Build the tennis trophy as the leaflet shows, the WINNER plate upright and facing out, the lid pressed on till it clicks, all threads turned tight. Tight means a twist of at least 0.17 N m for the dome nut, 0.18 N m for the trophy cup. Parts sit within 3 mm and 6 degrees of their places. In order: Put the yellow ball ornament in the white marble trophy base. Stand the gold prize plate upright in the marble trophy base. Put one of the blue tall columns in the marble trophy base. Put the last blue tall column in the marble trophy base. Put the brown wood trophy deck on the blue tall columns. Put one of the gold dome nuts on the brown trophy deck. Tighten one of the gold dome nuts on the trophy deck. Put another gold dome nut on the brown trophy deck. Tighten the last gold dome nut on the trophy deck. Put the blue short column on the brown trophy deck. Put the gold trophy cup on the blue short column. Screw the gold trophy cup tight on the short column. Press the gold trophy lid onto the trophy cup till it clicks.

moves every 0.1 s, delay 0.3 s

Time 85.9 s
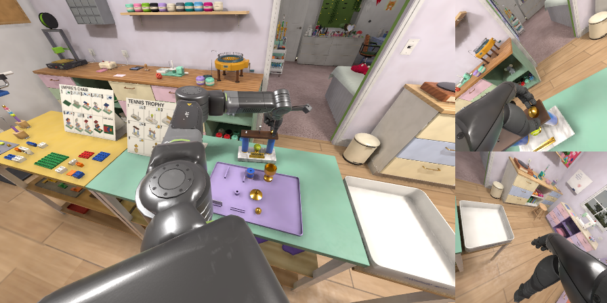C542 R626557228500600500591500541096t515488623i521606624m504606625r487607622l472604602e601544147 L554610406502600500502500400028t515475625i524432625m507432626r490460566l478461559e476554363 E566542

L500499498500440501500
L499495500500442501500
L499498497499452501500
L499499498499464500500
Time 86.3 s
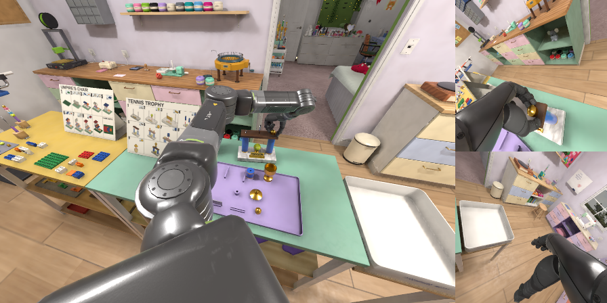C542 R625556228500600500591500541096t515488623i521606624m504606625r487607622l472604602e601544147 L554610407501600501580500440028t515475625i524432625m507432625r490460566l479461560e498551361 E566542

L499499499500471500500
L499498499500473500500
L499499498500480500500
L499499498500490500500
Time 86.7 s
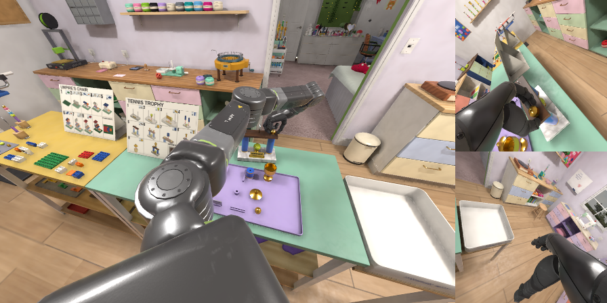C542 R625556228500600500591500541096t515488623i521606624m504606625r487607622l472604602e601544147 L553610407500600500598500481028t515475625i524432625m507432625r490460566l479461560e515554355 E566542

hold
hold
hold
hold
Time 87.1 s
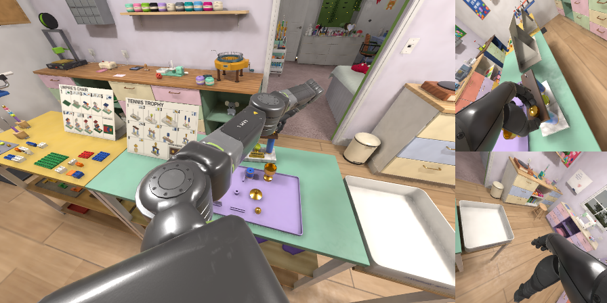C542 R625556228500600500591500541096t515488623i521606624m504606625r487607622l472604602e600544147 L553610407500600500600500499028t515475625i524432625m507432625r490460566l479461560e524556350 E566542

hold
hold
L499499499
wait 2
Lt500498500m500501500
L499498499500503500500t500494500i500504500m500505500
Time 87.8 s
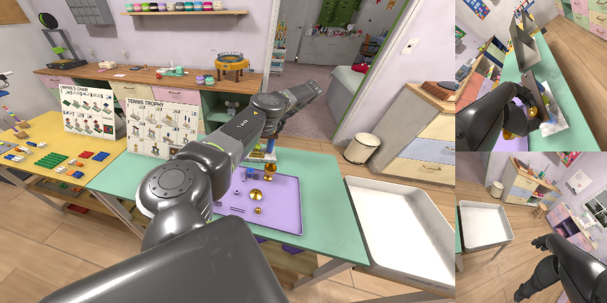C542 R625556228500600500591500541096t515488623i521606624m504606625r487607622l472604602e601544147 L553610407500600500600500498028t515475625i524432625m507432625r490460566l479461560e524556350 E566542

L499498498500507500500
L498498499500514500500t500495500i500505500m500503500
L499499498500522500500i500505500m500500499
L499499499500533500500t501489497i499504499m499506498r500500499l500500499e460490518
L499499498500543500500t502479492i498507497m499511495r500500497l501500497
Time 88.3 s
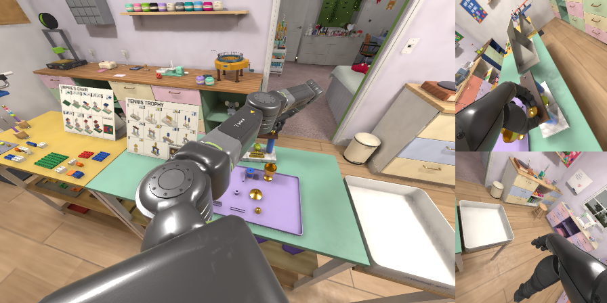C542 R625556228500600500591500541096t515488623i521606624m504606625r487607622l472604602e601544147 L553610407500600500599500486020t515470625i524436625m507435626r490460566l479461560e519555353 E566542

L498498498500550500500t501483494i499506498m499510497
L498498498500554500500t500483494i499507498m500510497r500500497
L498498498500557500500t499481493i499509497m500511496r500500497l501500497e443494510
L499498498500559500500t499478492i499510497m500512496
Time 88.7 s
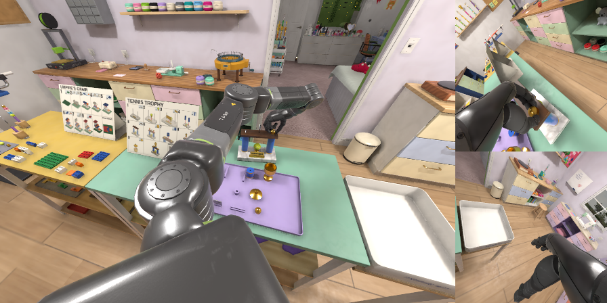C542 R625556228500600500591500541096t515488623i521606624m504606625r487607622l472604602e600544147 L553610406500600500580500440016t517467624i523437625m506436625r490460564l479461557e501551360 E566542

L499498499500560499500t499477492r500500497
L499498499499560499500t499478492i499509497r500500497l500500498
L498498499500558499500t499480493i498508498m499511496l500500498
L499498499500556500500t499482494i498507498m499510496r500499497l500499498
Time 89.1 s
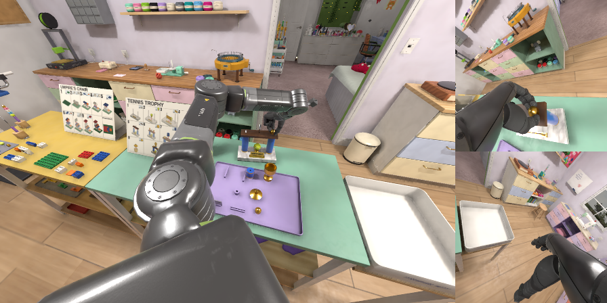C542 R625556228500600500591500541096t515488623i521606624m504606625r487607622l472604602e601544147 L553610406500600500515500401016t516468624i524438625m506437626r490460561l480461555e480550363 E566542

L499498499500552499500t498484494i499506498m500509496
L499499499500547499500t498485495m500508497l500499499
L499499499500543499500t498486495i499506498r500499499l500499499
L499498500500541500500
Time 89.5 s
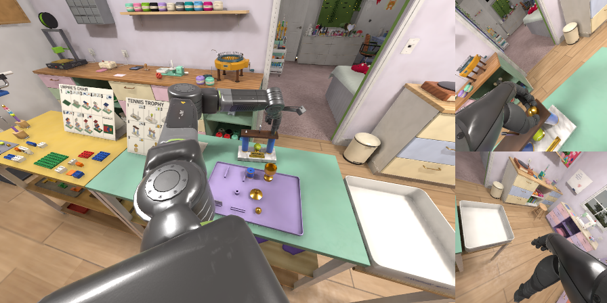C542 R625556228500600500591500541096t515488623i521606624m504606625r487607622l472604602e601544147 L553610406499600500443499418016t516467624i524437625m506436626r490460558l479460552e464552362 E566542

L499498500500540500500t499485495m500510496r499499499l500499499
L499499500500540500500t500484495i499507498r499499499e512498504
L499498501499542499500t500483494m500511496l500499499
L500498501499544499500r500498499l500499500
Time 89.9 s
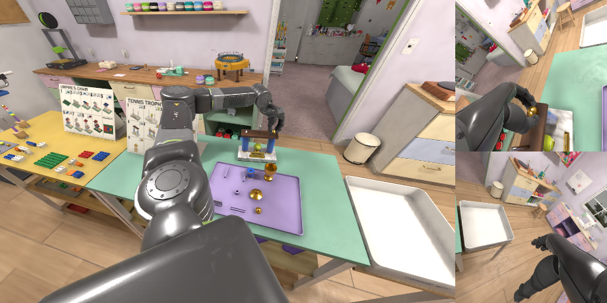C542 R625556228500600500591500541096t515488623i521606624m504606625r487607622l472604602e601544147 L553610406499600500408499461016t515467624i523437625m506436626r490459557l479459551e462553361 E566542

L500498500500546499500
L500498500500544500500
L500498500500541500500
L501498499500537500500
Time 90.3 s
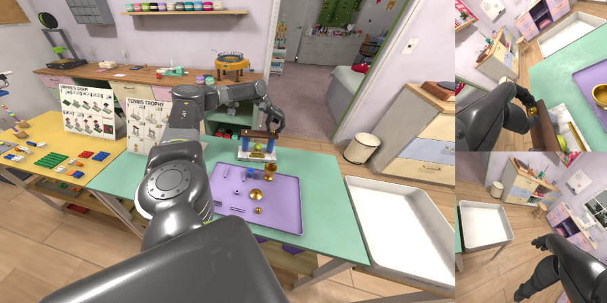C542 R625556228500600500591500541096t515488623i521606624m504606625r487607622l472604602e601544147 L553610406500600500402500518016t515468624i524438625m506436625r490457556l478458551e473553363 E566542

L501498499500524500500
hold
L500498498t498483494i499506498m500509496
hold
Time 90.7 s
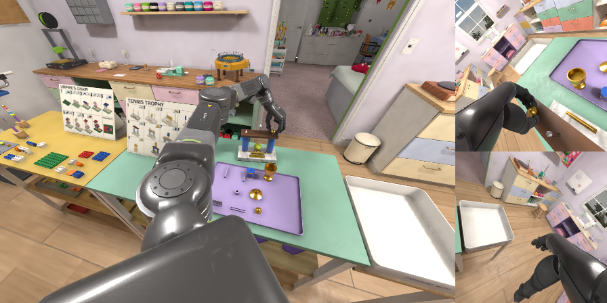C542 R625556228500600500591500541096t515488623i521606624m504606625r487607622l472604602e601544147 L553610406501600499421501561016t516468624i524438625m506437625r490457556l478458551e492556362 E566542

hold
Lt498488496i499503499m499507498
Lt498487496
Lt499490497m499505498
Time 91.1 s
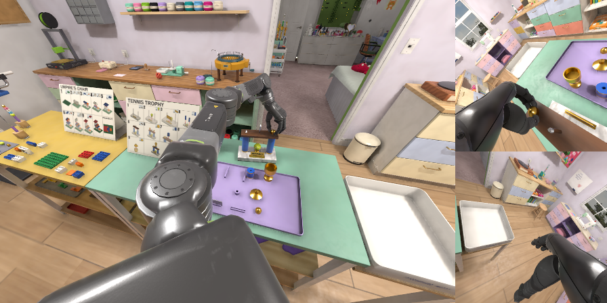C542 R625556228500600500591500541096t515488623i521606624m504606625r487607622l472604602e601544147 L553610406500600499422501562016t515468624i524438625m507436625r490457556l478458551e493556362 E566542

L500498499501498500500t500496499i500501500m500502499
L500498500501494500500t501500500i501500500m501500500
L500498499500486500500t500501500i500499500m501499500
L500498499500477500500t500501500i500498500m501498500
L499499499500464500500t500501500i500497500m500497500
L498498499500453500500t500503500i500496500m500496500
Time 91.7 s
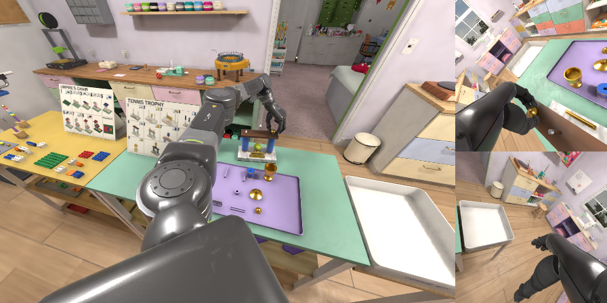C542 R625556228500600500591500541096t515488623i521606624m504606625r487607622l472604602e601544147 L553610407500600500419500558019t515470625i524437625m507435626r490457556l478458551e489556363 E566542

L498498498500451499500i500496500
L500497497501455499500i500498500m500499500
L501498497501458499500r500501502l500500502
L501499498500459500500t500501500r500502506l501502505
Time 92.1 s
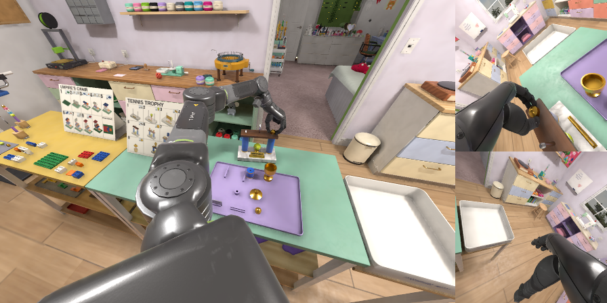C542 R625556228500600500591500541096t515488623i521606624m504606625r487607622l472604602e601544147 L552610407499600499401499511025t515473625i524434625m507432626r490457556l478458551e469554362 E566542

L500499499500460500500m499500500r500502504l501503505
L500499499500460500500r500502507l501502505
L500498499500458499500l500500503
L501498499500456499500r500501505l500500503e512496503
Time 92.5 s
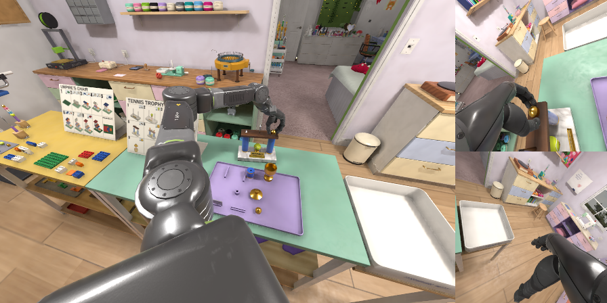C542 R625556228500600500591500541096t515488623i521606624m504606625r487607622l472604602e601544147 L553610406500600500410499456028t515474625i524432625m507432626r490458559l478459554e462553361 E566542

L501498499500452500500r500500502
L502498499501447501500
L501500500500444501500e543497505
L501499500500442501500
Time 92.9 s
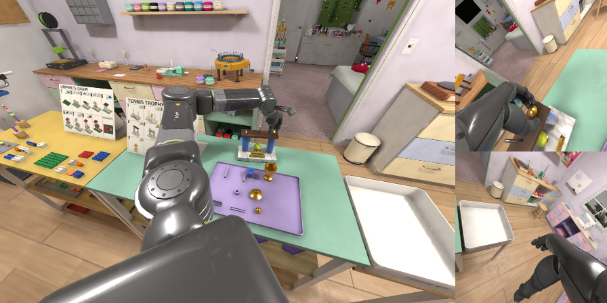C542 R625556228500600500591500541096t515488623i521606624m504606625r487607622l472604602e601544147 L553610406501600499448500415028t515475625i524432625m506432626r490460565l478460558e466553362 E566542

L500498500500442501500
L500499498500442501500e556498496
L500499499500442501500
L500498499500442501500
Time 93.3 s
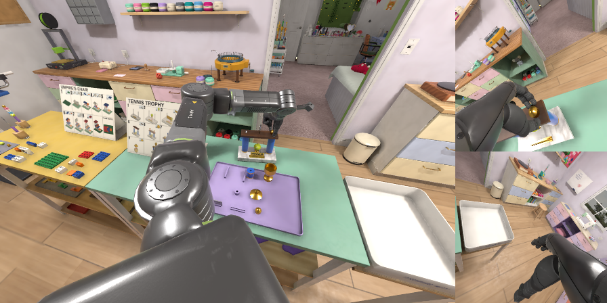C542 R625557228500600500591500541096t515488623i521606624m504606625r487607622l472604602e601544147 L553610407501600500520500402028t515475625i524432625m506432626r490460566l478461559e483552363 E566542

L499499498499447501500
L499499497500454501500
L499498498500460500500
L499499498500470500500
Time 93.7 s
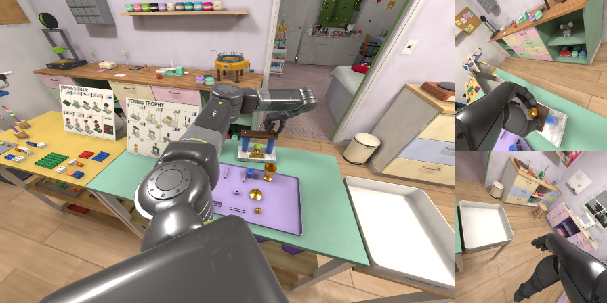C542 R625557228500600500591500541096t515488623i521606624m504606625r487607622l472604602e601544147 L553610407501600501582500443028t515475625i524432625m506432626r490460566l478461559e505554359 E566542

L499499499500484500500
hold
hold
hold
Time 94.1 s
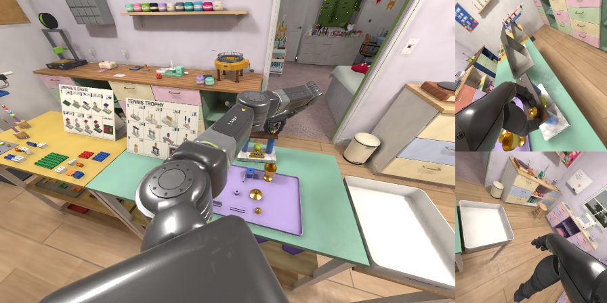C542 R625557228500600500591500541096t515488623i521606624m504606625r487607622l472604602e601544147 L553610407500600500599500489028t515475625i524432625m506432626r490460566l478461559e519556353 E566542

hold
L499498499500503500500t500496500i500502501m500503500
L499498498500507500500t500494500i500504501m500506500
L499498498500514500500i500505500
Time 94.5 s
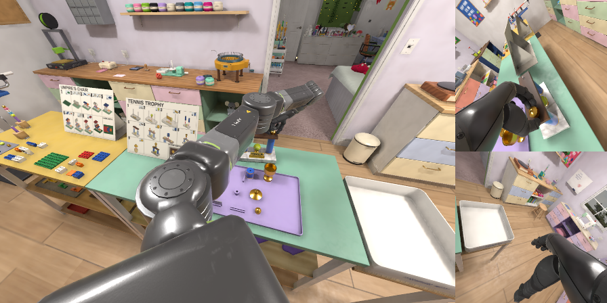C542 R625557228500600500591500541096t515488623i521606624m504606625r487607622l472604602e601544147 L553611407500600500600500490028t515475625i524432625m506432626r490460566l478461559e519556353 E566542

L499498499500523500500t500499499i499502499m500501499e473493513
L499498499500536500500t501493497i499504498m500503498r500500499
L499499499500547500500t501485495i499507498m500506497r500500497l500500497
L499498498500553500500t502476492i499511497m500511496l501500497
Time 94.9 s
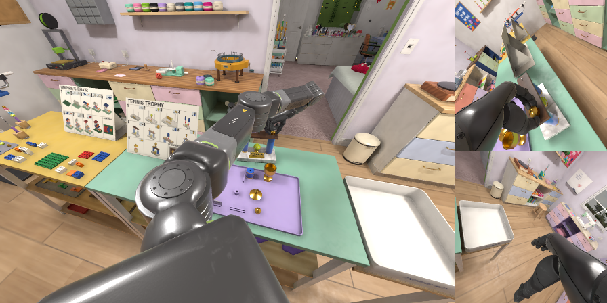C542 R625557228500600500591500541096t515488623i521606624m504606625r487607622l472604602e601544147 L553610407500600500597500478020t515470625i524435626m506436626r490460566l478461559e512555356 E566542

L499498499500556500500t503467486i498516495m499516493r500500497e445493511
L499498499499557499500t503466484i497516494m499516492r500500497l501499498
L499498499499557499500t503467485m499516493l501499498
L499497499500557499500t502470487i497514495m500514494r500500497l500500498
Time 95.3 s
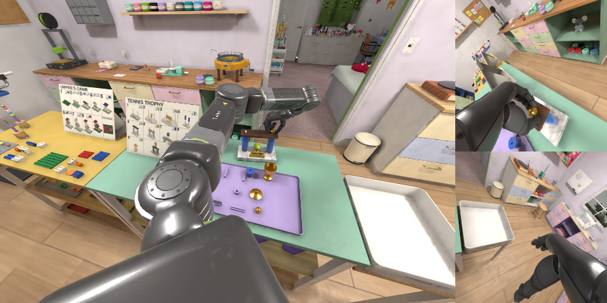C542 R625556228500600500591500541096t515488623i521606624m504606625r487607622l472604602e601544147 L553610406499600500565501424016t516468624i524438625m506437625r490460563l479461557e493551362 E566542

L498497499500558500500t501473489i498513496m501513495r500500497l500500498
L498498499500557500500t500476490i498512496m501511495l500500498
L498498499500554499500t500479492i498510496m501509496r500499498l500499498
L499498499500550499500t499482494i498509497m500508497r500499498l500499498
